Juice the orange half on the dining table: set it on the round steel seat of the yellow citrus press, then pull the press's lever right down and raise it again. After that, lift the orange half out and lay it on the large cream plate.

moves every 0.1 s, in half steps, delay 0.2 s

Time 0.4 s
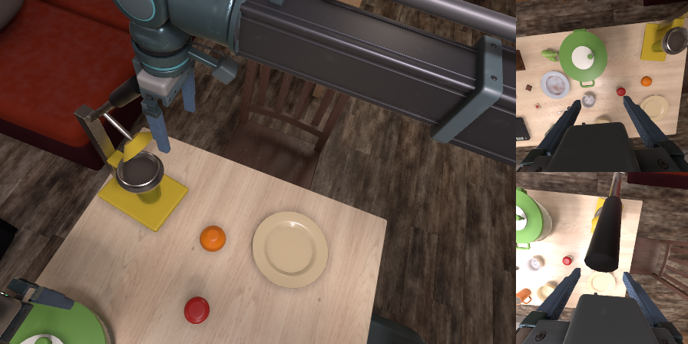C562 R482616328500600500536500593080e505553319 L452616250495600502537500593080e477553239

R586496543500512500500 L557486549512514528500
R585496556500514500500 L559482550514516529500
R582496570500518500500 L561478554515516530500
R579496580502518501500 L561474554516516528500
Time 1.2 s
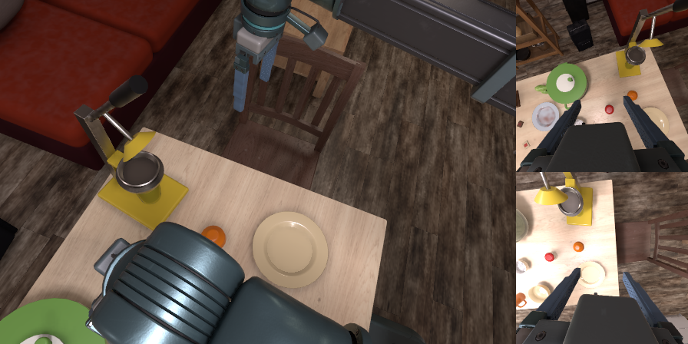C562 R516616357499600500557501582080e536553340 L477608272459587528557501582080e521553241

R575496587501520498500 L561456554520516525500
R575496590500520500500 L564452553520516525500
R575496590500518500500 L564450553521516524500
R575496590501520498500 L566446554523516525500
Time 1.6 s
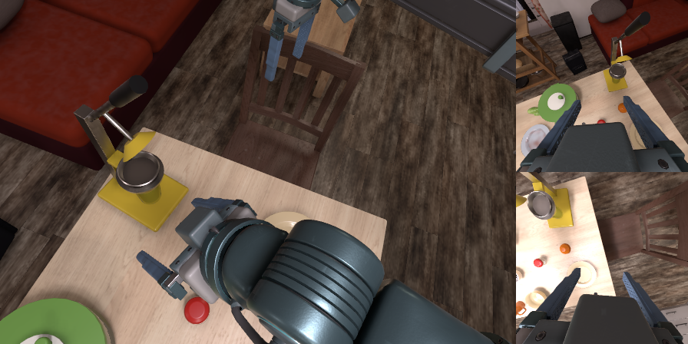C562 R531616376500600499569501573080e549553357 L490599284449573545566500575080e540553241

R575496587503520499500 L564444553524516523500
R570496582502518501500 L563444548522516522500
R563496571500516500500 L555448541520514518500
R548496553501512498500 L544458532515510513500
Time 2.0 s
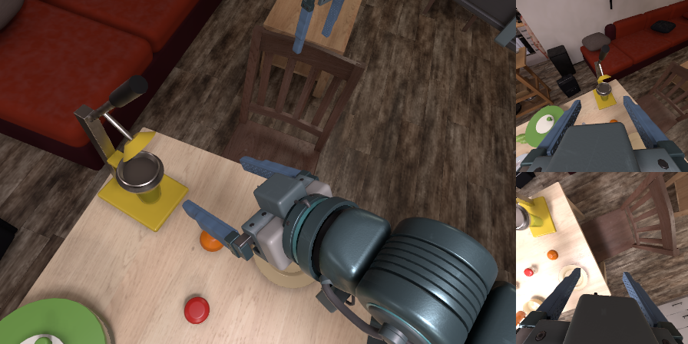C562 R547616394499600500578501563080e562553373 L503588295444556561574501567080e555553240

R531496534501508498500 L527472520511506509500
R516496516 L516482509507504504500
R507496504502502501500
hold
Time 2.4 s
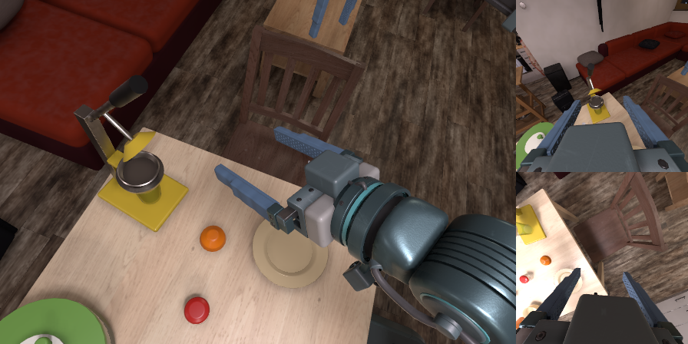C562 R552616401500600500581500559080e568553381 L508583299444549567577500564080e561553240

hold
hold
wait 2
L503496495
hold
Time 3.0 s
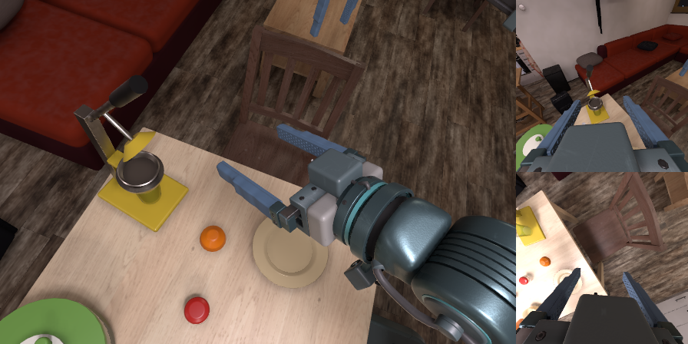C562 R552616401500600500581500558080e568553380 L508583299444548567577500564080e561553239

L503496495
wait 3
R503498499 L502500497
R503504499e499508502 L502504497e500508500
R502512497e499516502 L501512498e500516500
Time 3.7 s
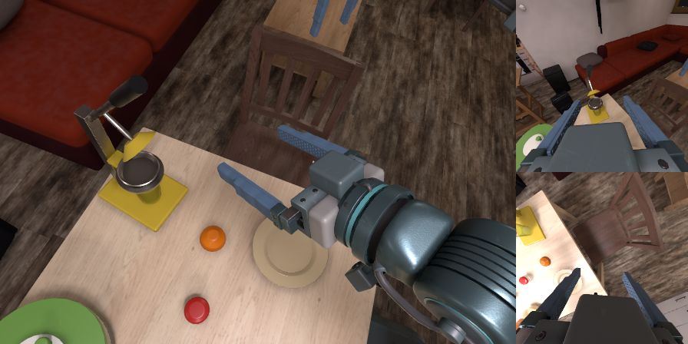C562 R552616401500600500581500558080e568553380 L509583299444548567577500564080e562553239

R502520497e498522499 L501518498e500522500
R502526497e499528502 L502526497e500528500
R501532498e499536502 L502532497e501536498
R501538498e499540502 L502538497e500540500
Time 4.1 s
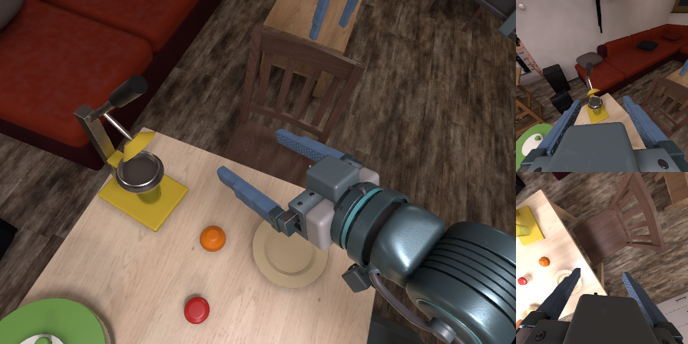C562 R552619401500600500581500558080e568557380 L509587299444548567577500564080e562557239

R502544497e499542502 L502542497e500542500
R502548497e499544502 L502548497e499544502
R502554497e499544502 L502554497e498544503
R501554498e499544502 L501552498e498544503
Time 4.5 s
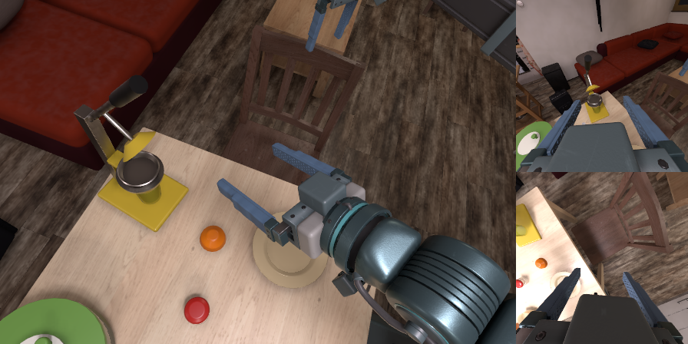C562 R552630401500600500581500558080e568567380 L509597299444549567577500564080e562567239

R501554498e499546502 L501550498e499546502
R501554498e499544502 L502548497502500504500e500544500
R502554497e499544502 L502546497e500544500
R502556497e499544502 L502548497e500544500
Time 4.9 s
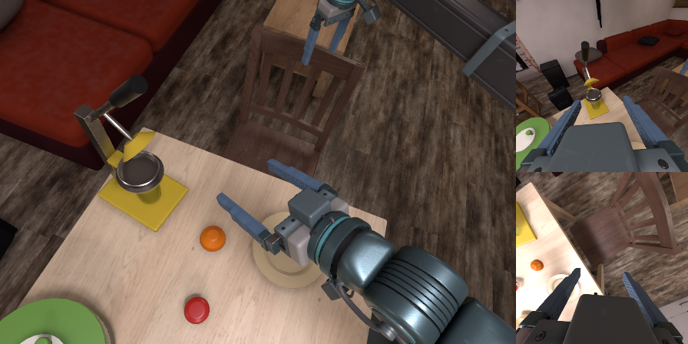C562 R552638401500600500581500558080e568577380 L509607299445550567577500564080e561577239

R502556497e499546502 L502548497e500546500
R501556498e499544502 L501548498e500544500
R501554498e499544502 L501546498e499544502
R501556498e499544502 L502548497e500544500
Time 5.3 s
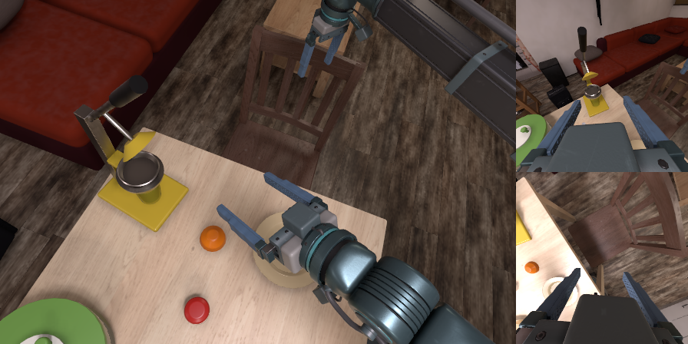C562 R552650401500600500581500558080e568587380 L509618299444550567577500564080e561587239

R502556497e499546502 L502550497e500546500
R502552497e499544502 L502546497e500544500
R501554498e499544502 L501546498e500544500
R501554498e499544502 L501548498e500544500
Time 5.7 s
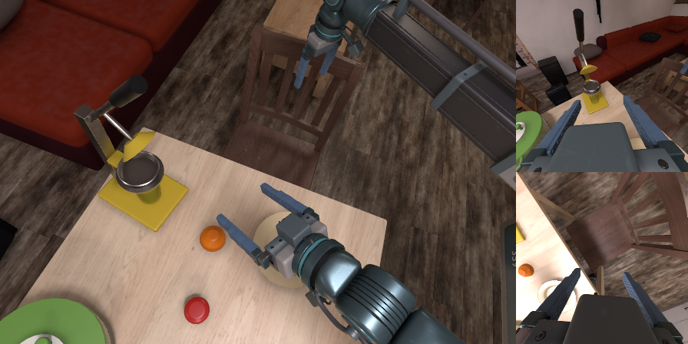C562 R552658401500600500581500558080e568597380 L509627299444550566577500564080e561597239

R501556498e499544502 L501548498e499544502
R502556497e499544502 L504548498e500544500
R502554497e499544502 L504546498e501544498
R501554498e499544502 L502546497e500544500
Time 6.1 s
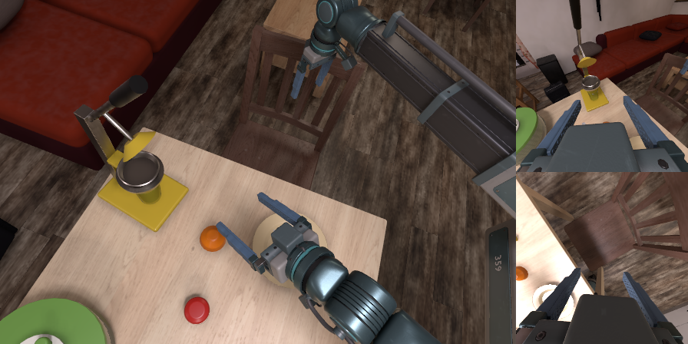C562 R552668401500600500581500558080e568607380 L508637299444550567577500564080e561607240

R501554498e499544502 L502546497e498544499
R501554498e499544502 L501548498e498544499
R502552497e499544502 L501546498e497544501
R501556498e499544502 L501548498e497544501
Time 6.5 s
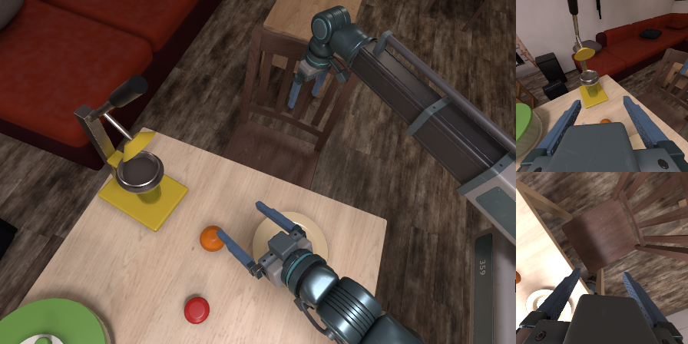C562 R552680401500600500581500558080e568617380 L509648299444550567577500564080e562617239

R501554498e499544502 L502548497e500544500
R501554498e499544502 L502548497e498544499
R502554497e499544502 L502548497e498544499
R501554498e499544502 L501548498e497544501
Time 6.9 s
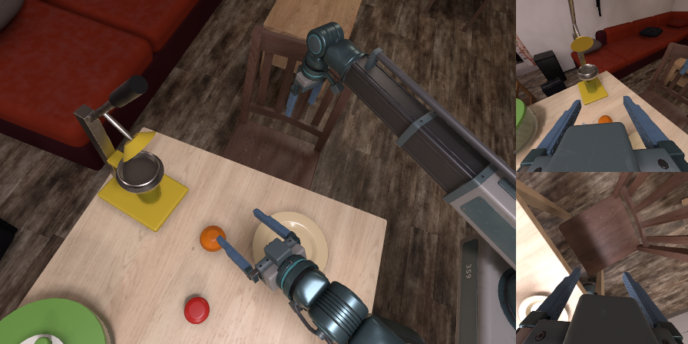C562 R552688401500600500581500558080e568627380 L509657299444550567577500564080e562627239

R501554498e499546502 L501546498e500546500
R501554498e499544502 L501546498e500544500
R502554497e499544502 L501548498e500544500
R501554498e499544502 L501548498e497544501
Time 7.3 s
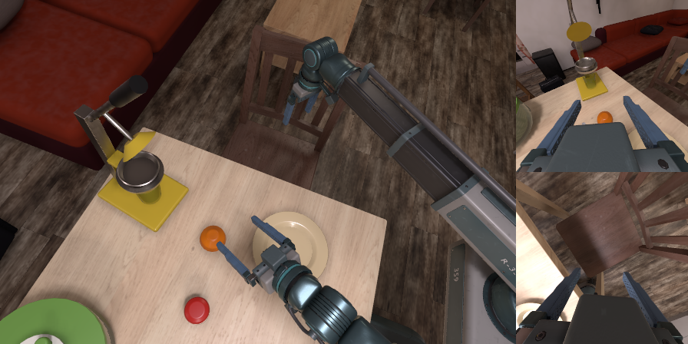C562 R552698401500600500581500558080e568637380 L509667299444550567577500564080e561637239

R501554498e499544502 L502546497e500544500
R501548498e499544502 L502542497e501544498
R501542498e499544502 L501536498e502544497
R501532498e499536502 L501528498e501536498
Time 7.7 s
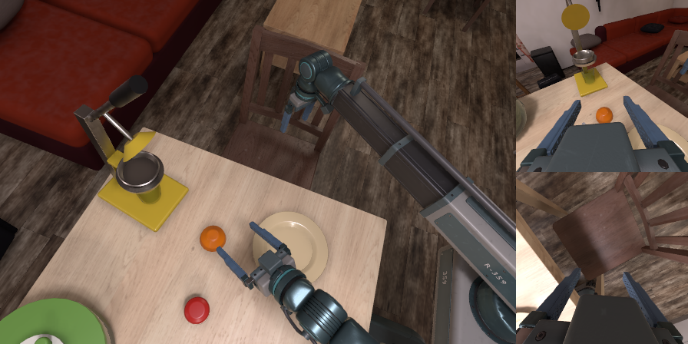C562 R552708401500600500581500558080e568647380 L509676299444549567577500564080e562647239

R501520498e499524502 L501520498e501524498
R501510498e499514502 L502510497e500514500
R501504498e499508502 L502504497e500508500
hold
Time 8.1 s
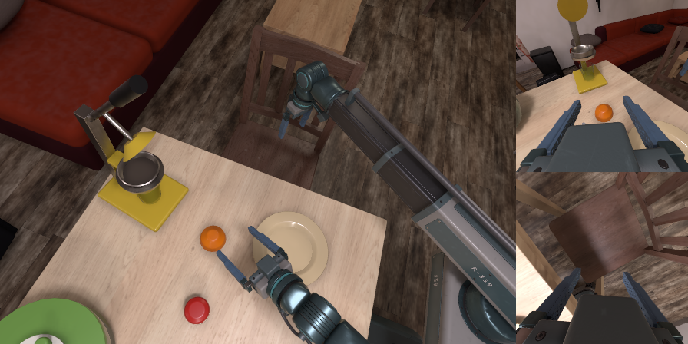C562 R552715401500600500581500558080e568652380 L509683299444548567577500564080e562652239

hold
L501498498
R501504498e499508502 L501506498e500508500
R501518498e499522502 L501518498e500522500
R501532498e499536502 L501532498e500536500
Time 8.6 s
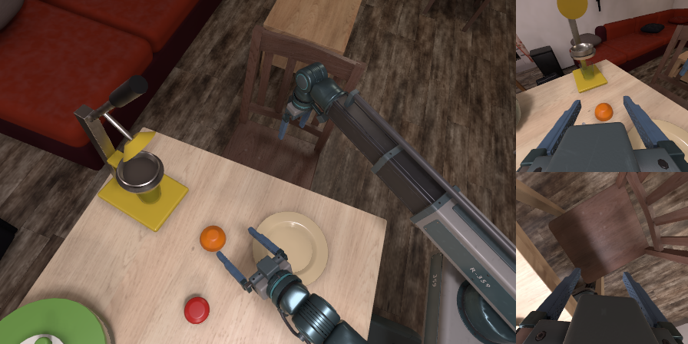C562 R552717401500600500581500558080e568653380 L509684299444548567577500564080e562653239

R501544498e499542502 L501544498e499542502
R501554498e499546502 L501556498e496546502
R501554498e499546502 L501554498e496546502
R501554498e499544502 L501550498e499544502
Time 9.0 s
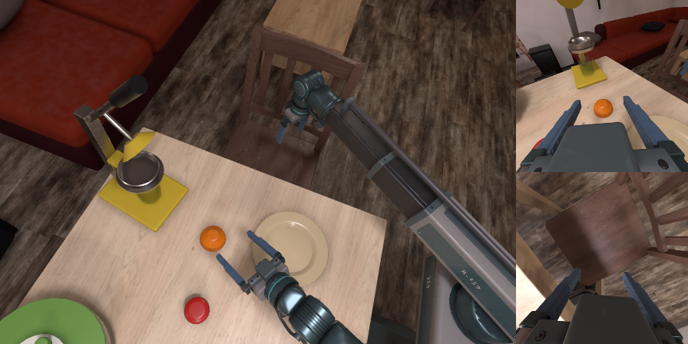C562 R552726401500600500581500558080e568662380 L509694299444550567577500564080e561662239

R501554498e499544502 L503548499e500544500
R501554498e499544502 L503548499e500544500
R501554498e499544502 L501546498e500544500
R501554498e499546502 L502548497e498546499
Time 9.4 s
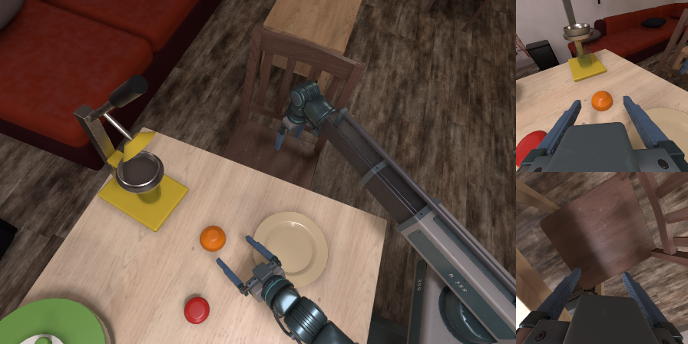C562 R552735401500600500581500558080e568672380 L509703299444550567577500564080e561672240

R501554498e499544502 L502546497e498544499
R501546498e499544502 L501540498e501544498
R501534498e499538502 L501528498e502538497
R501516498e499520502 L501512498e501520498
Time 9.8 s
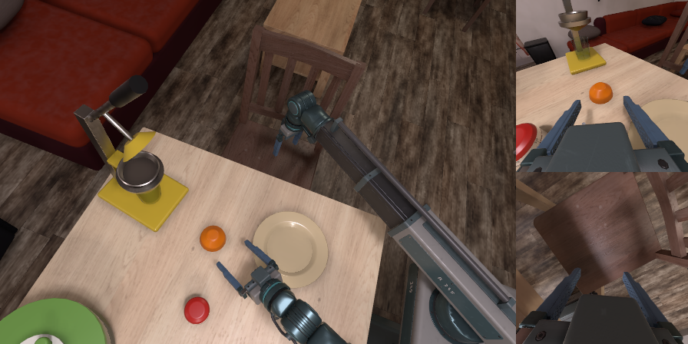C562 R552745401500600500581500558080e568682380 L509713299444549567577500564080e562682239

hold
hold
hold
hold
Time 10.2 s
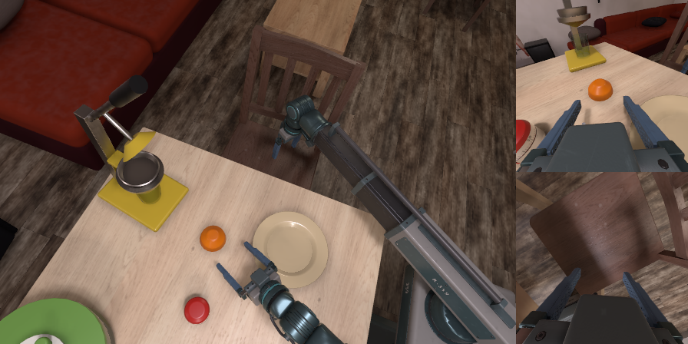C562 R552747401500600500581500558080e568684380 L509715299444548567577500564080e562684239

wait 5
L496500502
L489502507499500497500
L479508516496500495500
L473514523494500494500
L466516531492500493500
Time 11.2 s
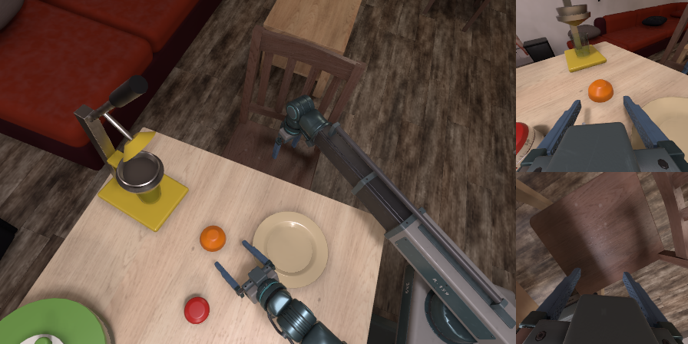C562 R552747401500600500581500558080e568684380 L506716301445551566577500564080e559684242

L464520535491502492500
L468518535491502492500
L473516531492500493500
L478512526494500494500
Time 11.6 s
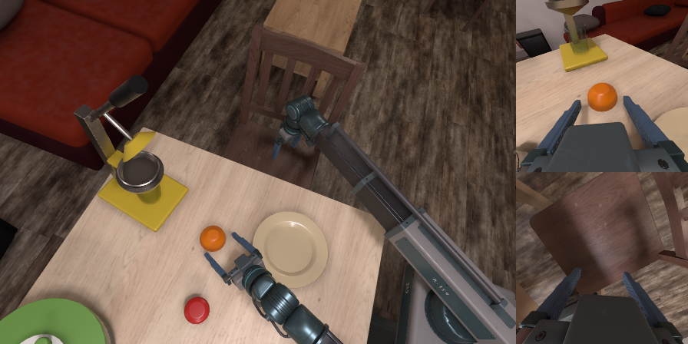C562 R552747401500600500581500558080e568684380 L499720308448557564577500563080e549684251

L482508520495500497500
L490502513
L496500507
hold
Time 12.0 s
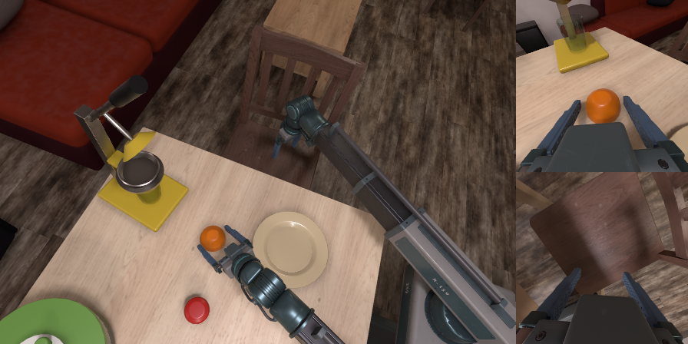C562 R552747401500600500581500558080e568684380 L495723313449561561577500564080e544684257

hold
L499496497501500498497
hold
L501496498500500500500
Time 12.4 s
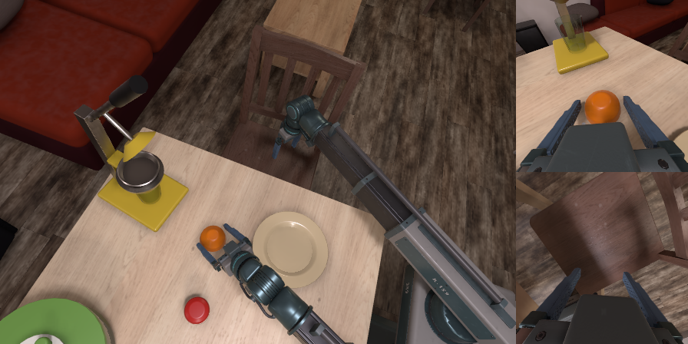C562 R552747401500600500581500558080e568684380 L495723313450561561577500564080e544684257

L503496499500500500497
hold
L501496498500500500497
hold
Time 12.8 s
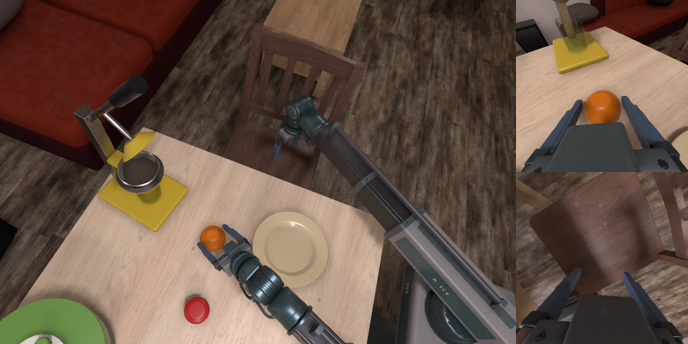C562 R552747401500600500581500558080e568684380 L495723313450561561577499564074e544684257

L501496498500500500497
hold
L502496497500500500497
hold
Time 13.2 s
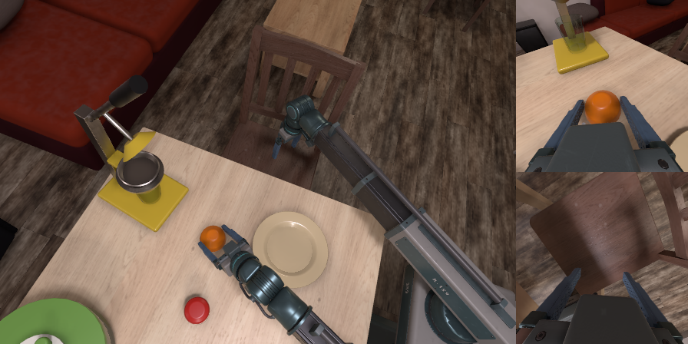C562 R552747401500600500581500558080e568684380 L495723313450561561577500564068e544684257

L501496498
hold
L501496498500500500497
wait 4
L500496500
hold
hold
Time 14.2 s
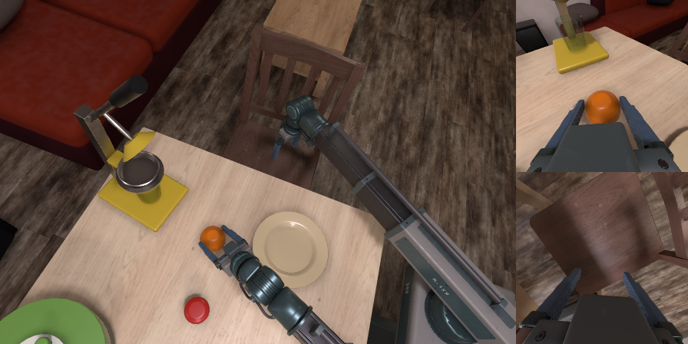C562 R552747401500600500581500558080e568684380 L495723313450561561577500564065e544684257

hold
R501494498 L501492498
R501484498e499488502 L501484498e503488499
R501472498e499476502 L502472497e500476500
R501460498e499464502 L502460497e500464500
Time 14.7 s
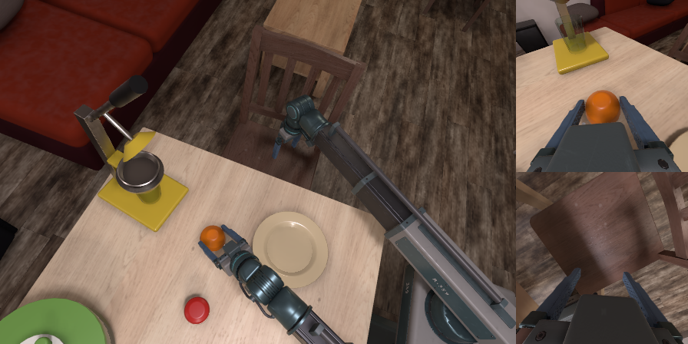C562 R552746401500600500581500558080e568683380 L494721314450561561577500564065e544683257

R501450498e499458502 L501448498e503458499
R501440498e497456501 L501440498e504456498
R501436498e497454501 L501438498500500500500e505454496
R501436498e497456501 L501440498e504456498
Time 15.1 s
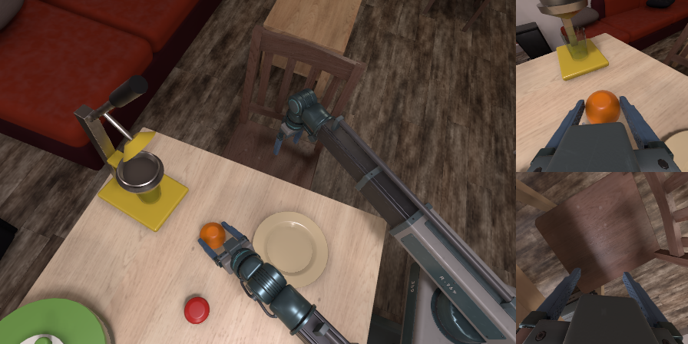C562 R552738401500600500581500558080e568675380 L495713314449560562577500564065e544675257

R501438498e499456502 L501446498e501456498
R501436498e499456502 L501444498e501456498
R501438498e499456502 L501446498e501456498
R501436498e497456501 L502444497e501456498
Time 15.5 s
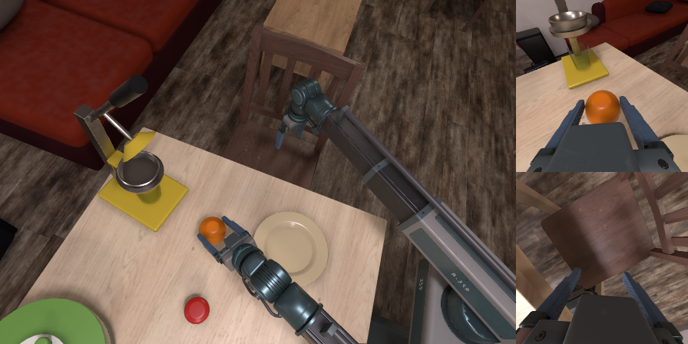C562 R552728401500600500581500558080e568665380 L495702314449559562577500564065e544665257

R501436498e497454501 L502444497e501454498
R501438498e497456501 L501444498e500456500
R501440498e497456501 L501448498e499456502
R501438498e497456501 L501446498e500456500
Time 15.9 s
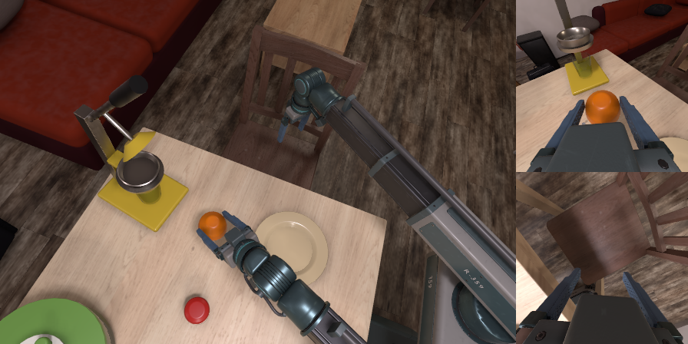C562 R552716401500600500581500558080e568655380 L495691314449559562577500564065e544655257

R501440498e499456502 L501448498e500456500
R501446498e499456502 L501452498e499456502
R501456498e497460501 L501464498e498460503
R501472498e497476501 L502476497e499476502
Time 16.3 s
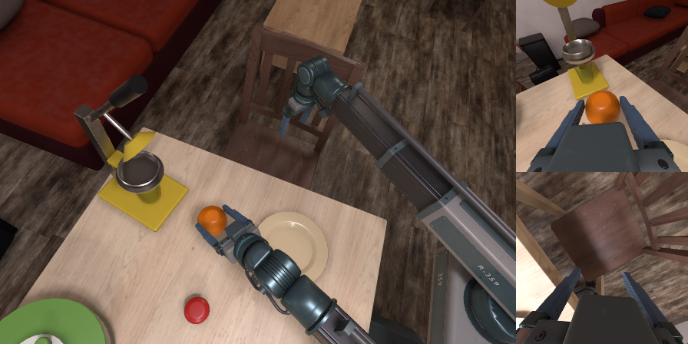C562 R552706401500600500581500558080e568645380 L495682314449560562577500564065e544645257

hold
hold
L501498498
hold
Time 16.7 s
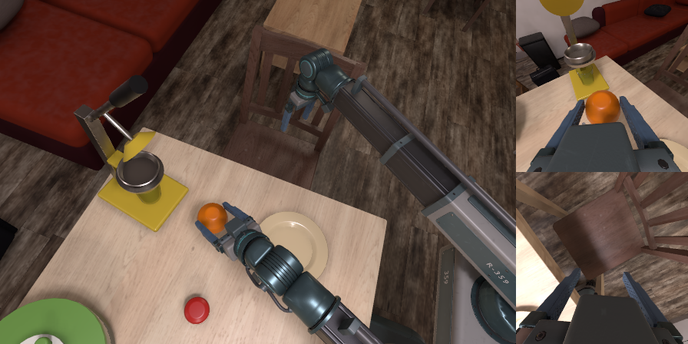C562 R552705401500600500581500558080e568642380 L495680313450561561577500564065e544642257

hold
L491494504502498501500
L480490511503498502500
L460482521506496506500
L444476530508496509500
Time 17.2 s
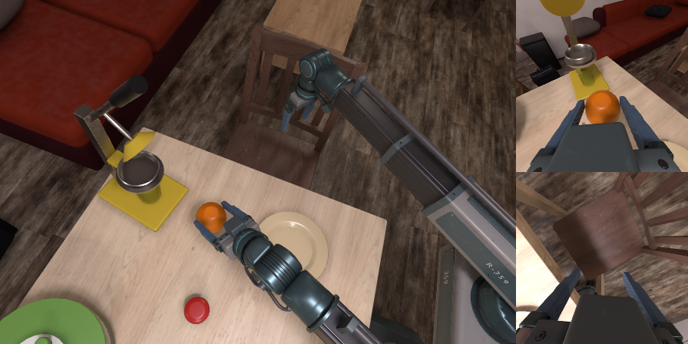C562 R552705401500600500581500558080e568642380 L491679315449560562577500564065e542642259

L426472540510494510500
L419472545511492509500
L419476545509492508500
L419480545506492506500
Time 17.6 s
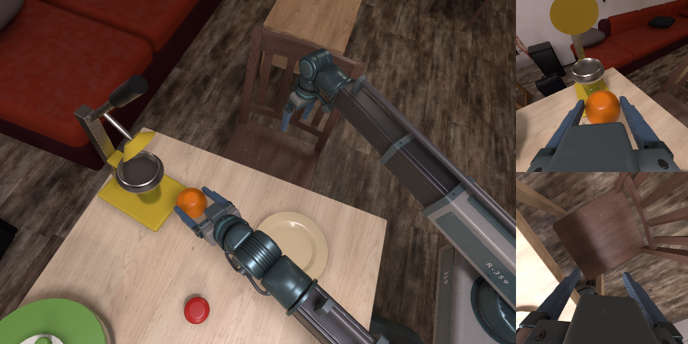C562 R552705401500600500581500558080e568642380 L478675323443553563574500568065e532642267

L420486544504492505500
L420490544502492504500
L427492539502492501500
L436494535502494501500
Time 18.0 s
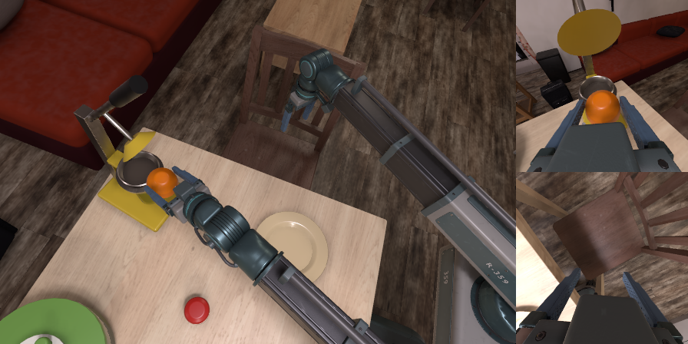C562 R552705401500600500581500558080e568642380 L458673335437549560569500572065e517642278

L450494527
L464494519
L478494510
L488494505
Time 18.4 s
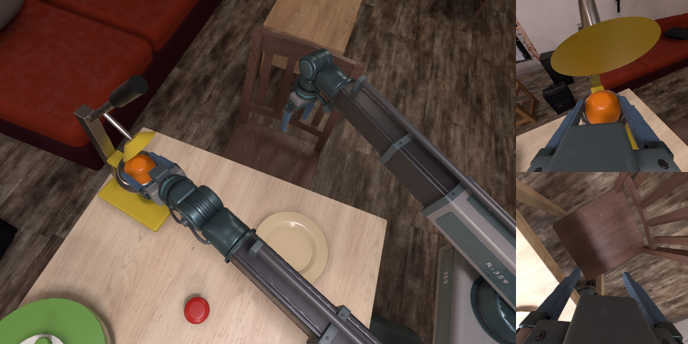C562 R552705401500600500581500558080e568642380 L448673341436549559568500573065e507642286

hold
hold
hold
hold
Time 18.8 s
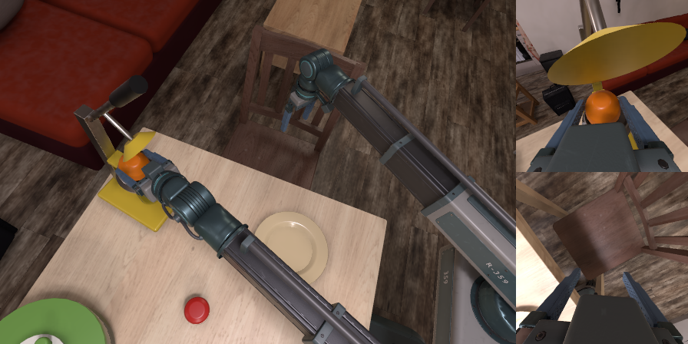C562 R552705401500600500581500558080e568642380 L447672341436549559568500573065e505642287

L503500502498498499490
L505504503498498496490
L507512504494500494490
L506518501492500491500
L503520502492500491490
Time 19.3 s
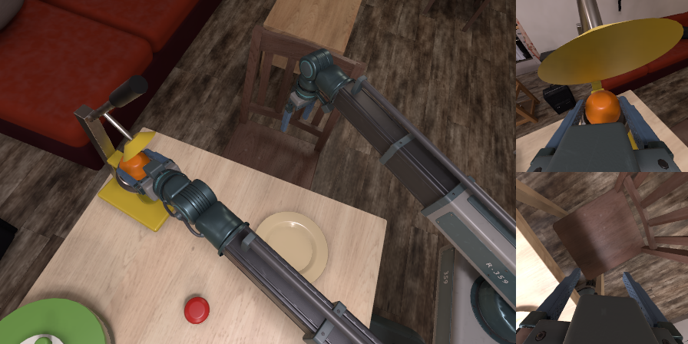C562 R552705401500600500581500558080e568642380 L448674342437552558567500574063e505642289

L501516498493500492490
L501510498494500494490
L501504498498500496518
L501500498
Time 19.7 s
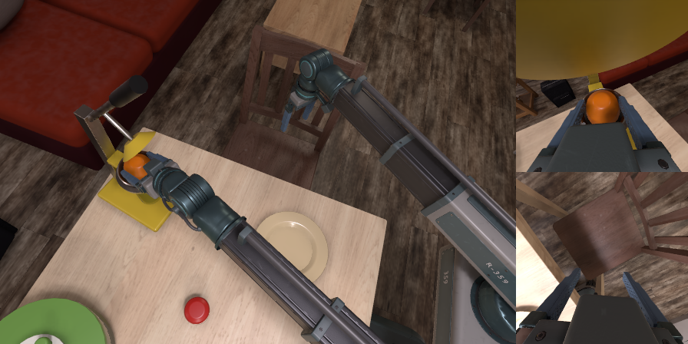C562 R552705401500600500581500558080e568642380 L448679343440558555567500574061e504642291

hold
hold
hold
hold
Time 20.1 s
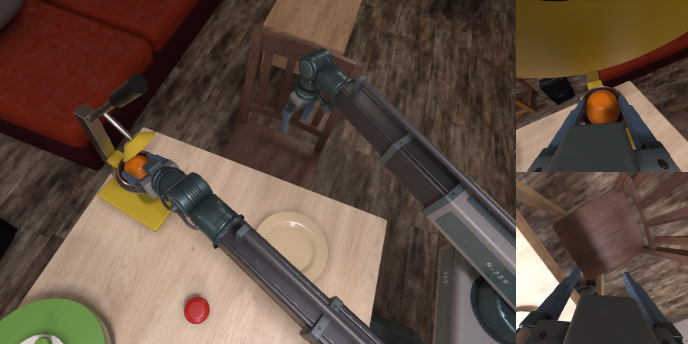C562 R552705401500600500581500558080e568642380 L448679343440559554567500574072e503642291

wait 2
L506492494501500503500
L511486488505500503500
L526478476512498503500
L542472464518498501500
